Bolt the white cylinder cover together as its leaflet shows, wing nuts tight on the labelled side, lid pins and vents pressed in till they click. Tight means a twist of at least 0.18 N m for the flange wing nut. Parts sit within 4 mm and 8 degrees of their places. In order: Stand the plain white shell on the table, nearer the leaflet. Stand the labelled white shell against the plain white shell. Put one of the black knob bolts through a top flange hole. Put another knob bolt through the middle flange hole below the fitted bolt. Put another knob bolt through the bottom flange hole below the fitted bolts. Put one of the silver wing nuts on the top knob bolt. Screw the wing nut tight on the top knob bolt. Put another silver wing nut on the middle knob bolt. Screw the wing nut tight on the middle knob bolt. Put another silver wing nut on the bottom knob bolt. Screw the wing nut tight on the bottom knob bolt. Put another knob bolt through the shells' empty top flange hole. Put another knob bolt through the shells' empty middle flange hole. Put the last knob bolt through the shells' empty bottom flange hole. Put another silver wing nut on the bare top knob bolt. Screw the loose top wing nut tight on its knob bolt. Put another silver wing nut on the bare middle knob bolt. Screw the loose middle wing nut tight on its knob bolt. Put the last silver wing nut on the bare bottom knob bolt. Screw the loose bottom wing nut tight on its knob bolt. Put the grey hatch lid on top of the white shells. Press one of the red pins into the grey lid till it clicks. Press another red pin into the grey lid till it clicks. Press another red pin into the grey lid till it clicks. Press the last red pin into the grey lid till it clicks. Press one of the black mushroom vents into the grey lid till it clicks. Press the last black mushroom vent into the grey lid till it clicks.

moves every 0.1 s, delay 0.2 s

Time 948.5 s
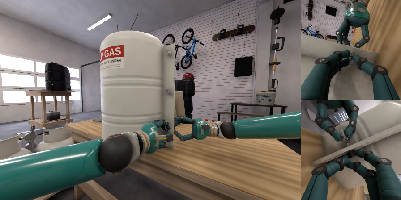C503 R525540360401499513505407536000t500489643i512519647m488493641e611510290 L516540348557511581513597478006t500513646i512490646m488489646e413536272 E494503

L502500503
L502499503
L502499502
L502500502
L501501503
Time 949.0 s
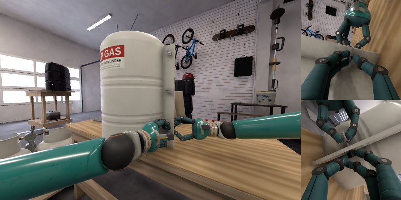C503 R525540360401499513505407536000t500489643i512519647m488493641e611510290 L517540349557511581513597478006t500513646i512490646m488489646e414536273 E494503

Rt500522489i500470485m500490494 L501500503
L501500502
L501500501
L501500501
hold
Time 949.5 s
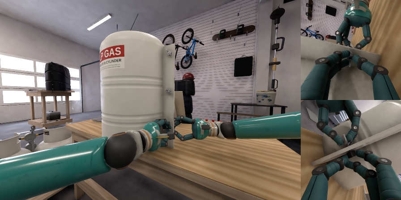C503 R525540360401499513505407536000t500488644i512518647m488493641e611510290 L517540351557511581513597478006t500513646i512490646m488489646e415536274 E494503

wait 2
L501500501t500493497i500503499m500504499
L501500503
L502500503502500502500i500504499
L502500503504500505500m500505498
L501500502506500509500
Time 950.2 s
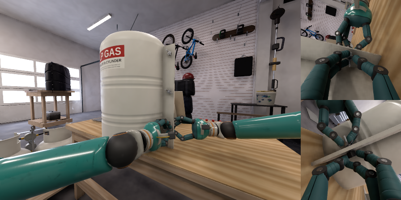C503 R525540360401499513505407536000t500488644i512518647m488493641e611510290 L518540351557511581513597478005t500512646i512490646m488489647e416536274 E494503

L500500501508500512500e498489510
L501500500509500514500
L500500500509500515500
R499501499 L500500500509500515500
L500500501509500514500
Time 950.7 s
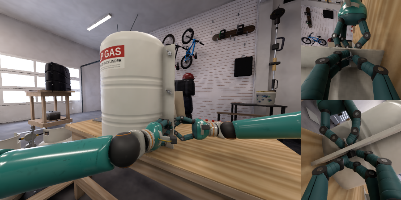C503 R525540361401499513505407536000t500488644i512518646m488493641e611510290 L518540352555511583495599490005t500512646i512490647m488490646e416532278 E494503

L501499501508500512500
Rt500522489i500469485m500489494 L501500500506500509500
L500499500503500505500
hold
L501500501
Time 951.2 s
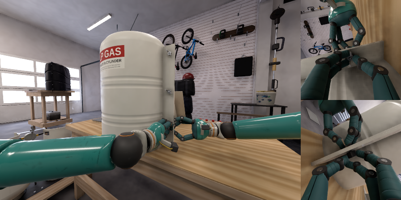C503 R525540360401499513505407536000t500488644i512518646m488493641e611510290 L518540352553511584471596505005t500512646i512490647m488490646e416528281 E494503

R500500500
Lt500495498m500503499
Lt500498500i500501500m500501500
Lt500501500i500499500m500499500
Lt500502500i500498500m500498500
Lt500503500i500496500m500496500
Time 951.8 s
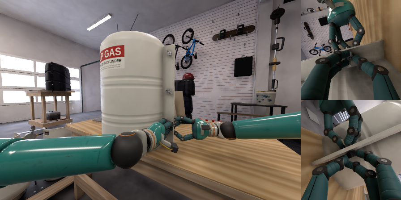C503 R525540361401499513505407537000t500488644i512518646m488492641e611510290 L518540352553512584470595506005t500513646i512490647m488490646e416528282 E494503

Lt500504500i500495500m500495500
L500500500t500505499i500494500m500494500
Rt500523488i500469484m500489493 Lt500503499i500495500
Li500496500
hold
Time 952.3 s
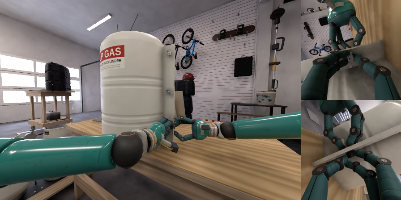C503 R525540360401499513505407537000t500488644i512518646m488492641e611510290 L518540352553511584470595506016t500518646i512485647m488485646e416528282 E494503

Li500498500
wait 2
L498500497i500501500
L496500494i500501500
L494500491500499500500
L492501488499499501500e491499497
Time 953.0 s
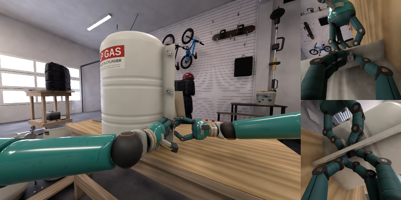C503 R525540360401499513505407536000t500488644i512518646m488492641e611510290 L518540352553512584470595506020t500519645i512481646m488482646e415528282 E494503

L489506486498498503500e491498497
L489510487497496504500e493501496
L491509490497496503500
L493507493497497503500
L496504497
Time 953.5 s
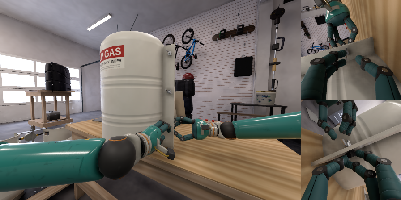C503 R525540360401499513505407536000t500488644i512518646m488492641e611510290 L513543345549516586466594502020t500519645i512482646m488482646e411528279 E494503

L499501499
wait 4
L501499500
hold
hold
hold
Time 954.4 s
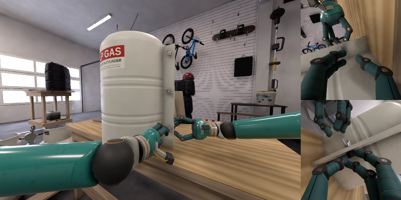C503 R525540360401499513505407536000t500488644i512518646m488492641e611510290 L511545343546519587464593498020t500519645i512482646m488482646e411529279 E494503

Lt500497501i500500501m500500501
Lt500484502i500502503m500504503
Lt500464497i500503507m500503508
Rt500523489i500468483 Lt500449486i500503508m500503508
Lt500457482i500508504m500507504
Lt500473485i500507501m500507501
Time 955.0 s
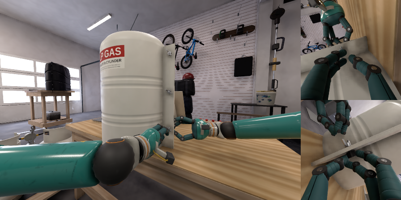C503 R525540360401499513505407536000t500488644i512518646m488492641e611510290 L511544343546519587464593498000t500495646i512482652m488483653e411529279 E494503

Lt500479485i500509500m500508500
Lt500482488
Lt500484489i500509499m500508499
L502500501495499491500t500485489i500509499m500509499
L506501501486497475500t500485490
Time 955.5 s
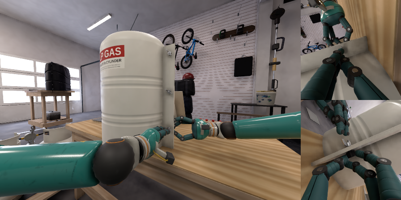C503 R525540360401499513505407536000t500487645i512517646m488491641e611510290 L511544343546519587464593498000t500478643i512476657m488476657e411529279 E494503

L508501499479496464500e508523480
L508499498477495460500e509524478
L507497497477495459500e511525474
L506496497478496460500e513525472
L505495497478496461500e515524472
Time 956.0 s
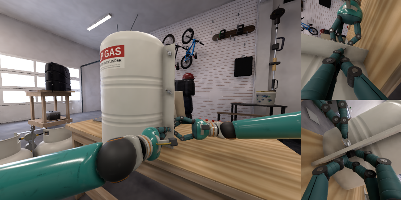C503 R525540360401499513505407536000t500487645i512517646m488491641e611510290 L515544343551519584520592467000t500478643i512475657m488475657e414537271 E494503

L504495498478495461500e518523471
L503495498483496469500
L501498499492498485500
hold
hold
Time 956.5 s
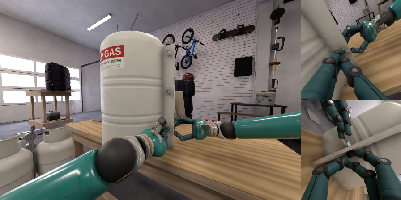C503 R525540360401499513505407536000t500487645i512517646m488491641e611510290 L518542342556515582570544444000t500478643i512475657m488475657e422549257 E494503

hold
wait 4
L504500503
L506501507502501503500
L504503508510503518500
L500506508519504534500
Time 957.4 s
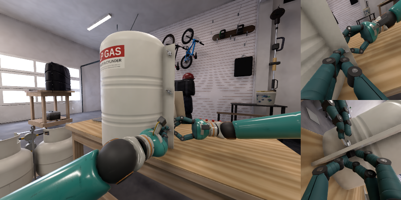C503 R525540360401499513505407536000t500487645i512517646m488491641e611510290 L518542342555514582571543444000t500478643i512475657m488475657e424550256 E494503

L497506507524504541500e484474533
L494505505524504543500e483472533
L493503504524505543500e486471530
L493501504524505543500e489470529
L493499504524505542500e492470527
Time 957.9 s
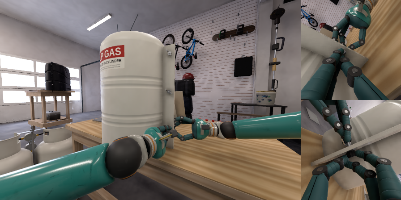C503 R525540361401499513505407536000t500487645i512517646m488491641e611510290 L518545346551518584526590464000t500478643i512475658m488476657e418540270 E494503

L492498504524505543500e495471525
Rt500525487 L493496505524505542500e498471523
L495495504524505542500e500470523
L495494504524505543500e503470522
L497493503524505543500e505471520
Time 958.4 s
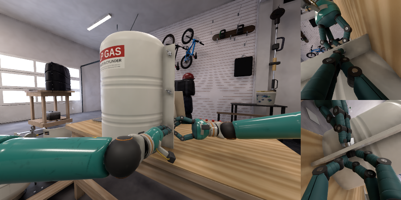C503 R525540360401499513506407537000t500487645i512517646m488491641e611510290 L513544348545518588448585509000t500478643i512475658m488477657e414524284 E494503

L499492502524505542500e508471519
L500492501524505542500e509472517
L502492501524505542500e511473516
L503493500522504539500e513475514
L503496499514503525500
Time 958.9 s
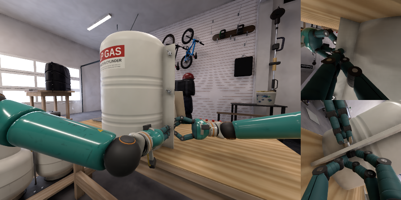C503 R525540361401499513506407537000t500487645i512517646m488491641e611510290 L511540350541511591409508540000t500478643i512475658m488477657e416508295 E494503

L503499499
L503500499500500501500
hold
hold
L499504496489498481500
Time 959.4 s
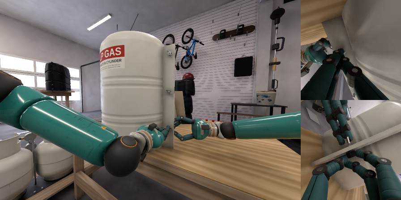C503 R525540361401499513505407537000t500487645i512517646m488491641e611510290 L511537350541507591416465541000t500478643i512475658m488477657e419500299 E494503

L497507494478496463500e486525486
L496509492474496456500e485528483
L497509492475495456500e486529481
L500509493475495456500e490530480
L503507495476495457500e494529480
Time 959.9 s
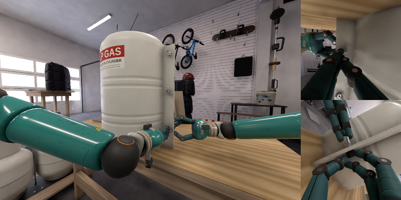C503 R525540360401499513505407537000t500487645i512517646m488491641e611510290 L510540348541512591409514539000t500478643i512475658m488476657e415509294 E494503

L505507496475495457500e496529479
L506506496475495457500e498529478
L507504496476495457500e501528477
L507502495476495456500e503529475
L508500495476495457500e505529474
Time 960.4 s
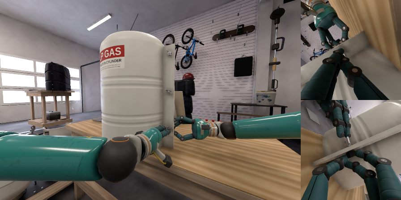C503 R525540360401499513505407537000t500487645i512517646m488491641e611510290 L512544345545519587453588505000t500478643i512475658m488476657e412525282 E494503

L508499496476496457500e508529472
L507497497476495456500e511528470
L506496497476495457500
L506494497476495457500
L505493498475495457500
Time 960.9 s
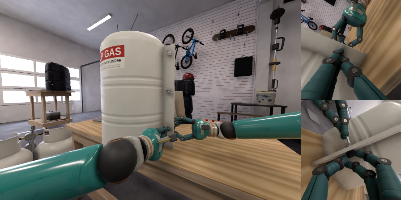C503 R525540360401499513505407536000t500487645i512517646m488491641e611510290 L516544343552518583534585460000t500478643i512475658m488476657e416540268 E494503

L503492499476496457500e522521470
L502491499476495456500e525519470
L501491500476495457500
L499491501477495460500
L499495501487497476500
